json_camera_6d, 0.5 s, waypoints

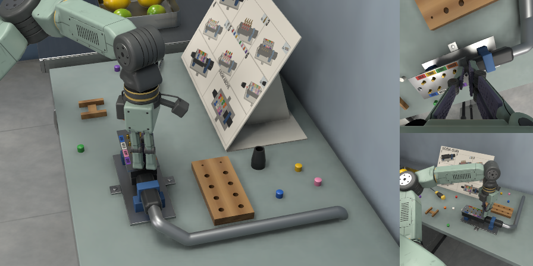R -106 49 1303, 0 80 60, -12 59 -80, 9. Camera 905, 0 -80 -60
{"arm": {"position": [-0.106, 0.049, 1.303], "rotation": [0.993, 0.073, -0.090, -0.115, 0.595, -0.796], "gripper": 0.009}}

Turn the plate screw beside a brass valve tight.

{"arm": {"position": [-0.109, 0.052, 1.300], "rotation": [0.490, 0.523, -0.698, -0.872, 0.293, -0.392], "gripper": 0.000}}
